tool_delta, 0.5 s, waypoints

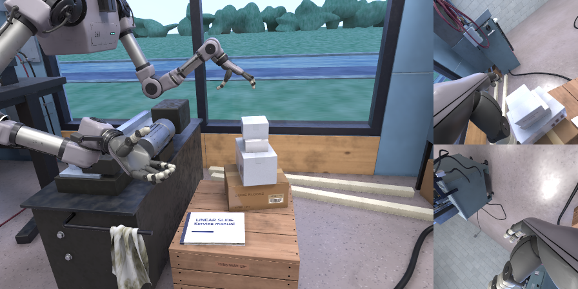R -150 248 579, 80 -42 -43, 31 90 -30, 88, tips 15 -5 124, 25 98 125, 5 98 126, -15 99 121, -38 95 107. L 77 269 1338, -1 100 1, -100 -1 1, 96, tips 15 36 108, 29 -128 108, 5 -130 109, -19 -130 105, -44 -120 88. Base. Camera 1143, -2 37 93, 100 4 0

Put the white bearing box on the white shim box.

done
